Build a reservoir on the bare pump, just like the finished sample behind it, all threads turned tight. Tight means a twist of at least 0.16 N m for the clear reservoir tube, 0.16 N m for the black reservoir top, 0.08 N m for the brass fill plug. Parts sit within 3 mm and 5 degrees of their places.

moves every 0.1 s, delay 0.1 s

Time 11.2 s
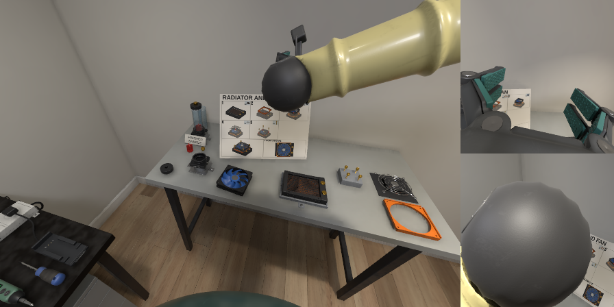C540 R549537379546506588588502453112e623486284

hold
B504500505
B516500519
R498501503 B530501537
B541502551
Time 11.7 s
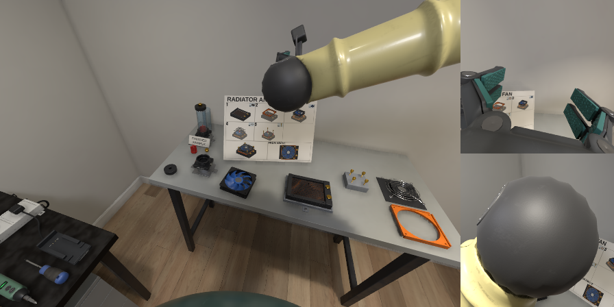C540 R549536379546506588589503454112e624487282

R497502505 B548503559
B550503561
B547503557
B540502548
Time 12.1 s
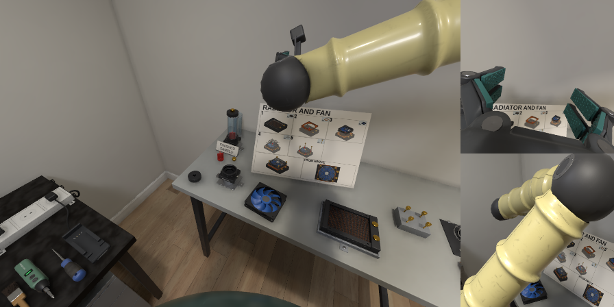C540 R549537380546506588588502453112e624486279

B528501532
B513500515
R502497494
hold
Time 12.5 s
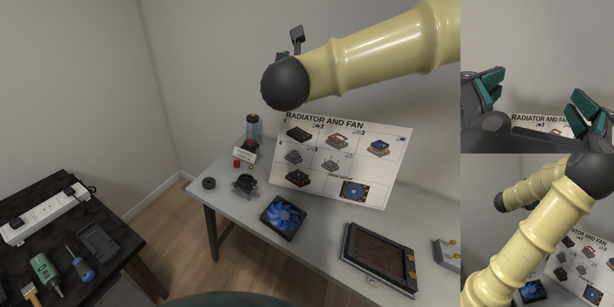C540 R549537380547506588588502453112e623486284

R500500500
hold
hold
hold
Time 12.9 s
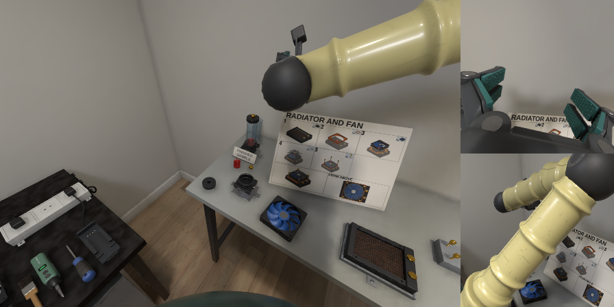C540 R549537379547506588588502453112e623486284

hold
hold
hold
R489502509500495501500
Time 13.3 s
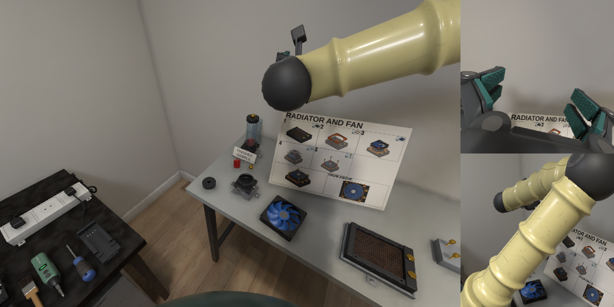C540 R549537379546506588588502453112e623486284

R476506520500488501500
R464512530499482501500
R456516534499478501489
R451519533498475500500
